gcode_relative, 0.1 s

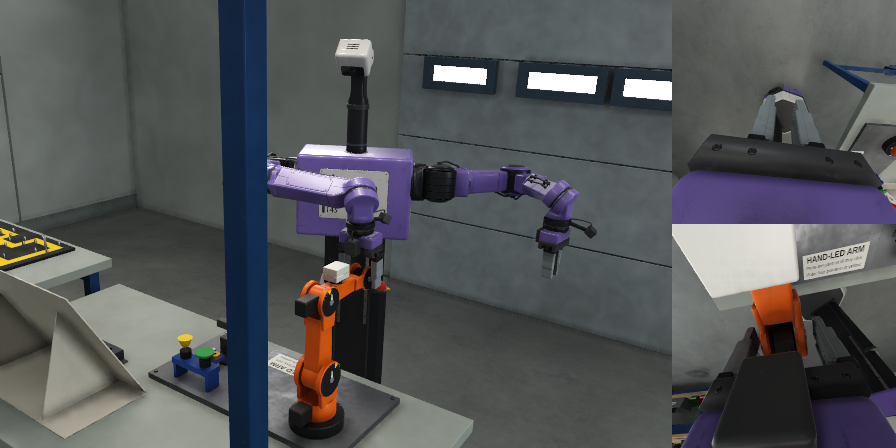R 470 45 329, -8 4 -100, -49 -87 0, 78. L 247 550 290, 0 -1 -100, 82 -57 1, 26. Base. Camera 1896 97 925, -95 -8 -31, -9 100 3

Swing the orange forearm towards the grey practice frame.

T1 G91 G1 X-0.1 Y0.2 Z0.3 A0.0 B0.0 C0.0 S37.6
